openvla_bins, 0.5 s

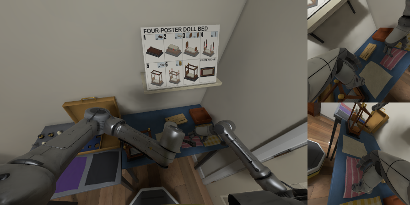R 311 272 755, 2 71 70, -95 -21 24, 54, tips 13 16 134, 26 86 136, 7 86 136, -11 43 71. L 100 196 602, 1 70 71, -12 71 -70, 32, tips 15 -26 134, 26 -75 135, 6 -75 135, -11 -43 72. Base. Head -4 45. Camera 785, 0 -71 -71

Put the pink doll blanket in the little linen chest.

113 129 138 129 83 85 141 128 127 128 128 128 128 128 128 128 128 128 128 114 122 121 127 129 130 80 128 128 128 128 128 128 128 128 128 128 128 128 128 128 128 128 128
